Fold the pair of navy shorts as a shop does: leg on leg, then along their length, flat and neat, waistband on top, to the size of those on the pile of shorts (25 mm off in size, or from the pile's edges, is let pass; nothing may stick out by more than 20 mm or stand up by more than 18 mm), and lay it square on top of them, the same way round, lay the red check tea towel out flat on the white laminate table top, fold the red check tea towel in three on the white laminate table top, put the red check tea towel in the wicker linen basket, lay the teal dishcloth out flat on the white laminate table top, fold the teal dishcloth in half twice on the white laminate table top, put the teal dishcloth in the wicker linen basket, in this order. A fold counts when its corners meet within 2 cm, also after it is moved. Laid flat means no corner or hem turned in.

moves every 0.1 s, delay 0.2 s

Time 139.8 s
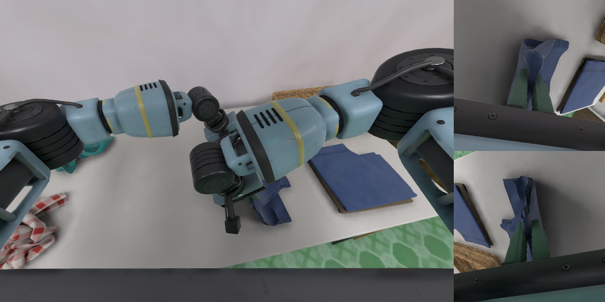C550 R520606295546588511415548479009e564531300 L510606344547588511585452521008e419548299 E500550

hold
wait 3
R501499500
R503495501500500501500 L502495501500500501500
R507489502500500502500 L506488502500500502500e509489502
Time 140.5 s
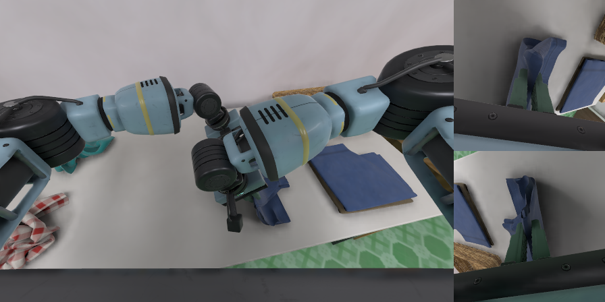C550 R520605295546588511414547479009e566530299 L511605344546588511586453521008e420547299 E500550

R512482503500500502500 L511481503500500503500e515484503
R516476503499500503500 L513476503499500503500e517484503
R517474503499500503500 L515474503499500503500e520485503
R517474504499500503500 L515473504499500503500e522484502
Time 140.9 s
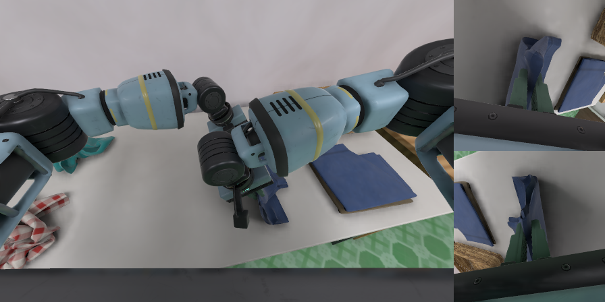C550 R522602295544589511414546479009e571527299 L513602345544589511587454521008e424543300 E500550

R516474504499500503500 L515474504499500504500
R517474504499500503500 L514474503499500504500
R517475504499501504500 L514474503500500503500
R516474504498500504500e525487487 L514474504500499503500
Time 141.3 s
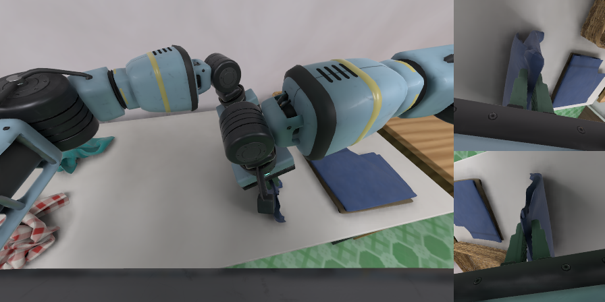C550 R530590297539591510411541478009e583521295 L520590347539592509589460521008e433536301 E500550

R515473505499499503500e522487487 L511473504499498503500
R514473506499497502500e520487487 L507472504499497503500
R511472508499495502500e516478484 L501472505499495503500
R509472510499493502500e511477484 L496472505500493502500
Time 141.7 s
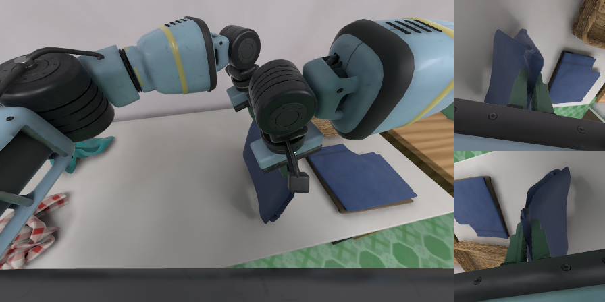C550 R536580299535593508409536478009e594515289 L525580348535593509590464522008e443530300 E500550

R507471511500491501500 L491471505500491501500
R505473512499490501500 L489472505499490501500
R503477514499490501500 L485476506499489501500
R501483516500489501500 L482482505500489501500
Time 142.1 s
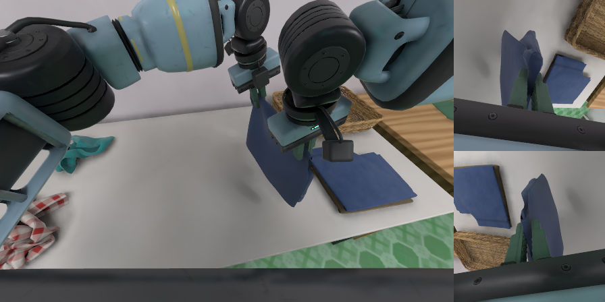C550 R541566303531595511411532468009e600507283 L524566350531595511589467532008e446523299 E500550

R499489516500488500500 L481489503500488501500e485487497
R497493515500487500500 L482494502500487501500
R496496514500486500500 L482497501500486500500
R496498516500486500500 L480498501500486500500
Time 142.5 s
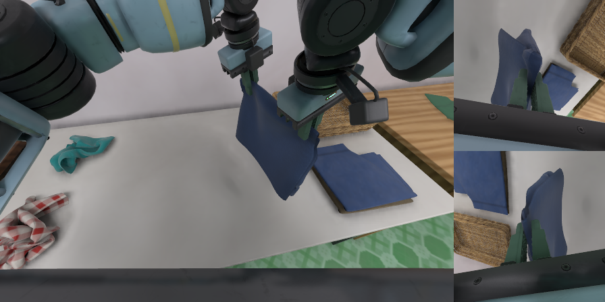C550 R542559309527595515416531455009e601506282 L518559352528595515584469545008e442518297 E500550

R496499516500486500500 L478498501500486500500
R495499517500486500500 L478498501500486500500
R495499517500486500500e496500502 L479499501500487500500
R495498518501487500500 L479499501500487500500
